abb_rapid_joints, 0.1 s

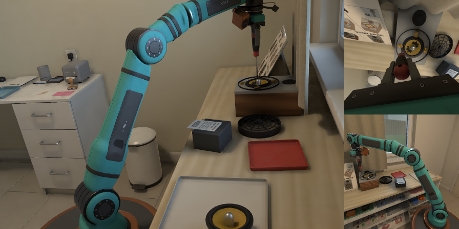R joints -51 26 56 0 97 -153, 593 657 293, 0 0 -100, 40 -92 0, 31. Camera 740 -870 641, -33 86 -39, 94 30 -13
MoveAbsJ [-51.0,26.2,56.1,0.1,97.4,-152.6], vmax, fine, tool0;
g_MoveTo 31.4;

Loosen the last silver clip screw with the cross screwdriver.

MoveAbsJ [-50.4,27.5,54.1,0.1,98.1,-153.2], vmax, fine, tool0;
g_MoveTo 21.7;
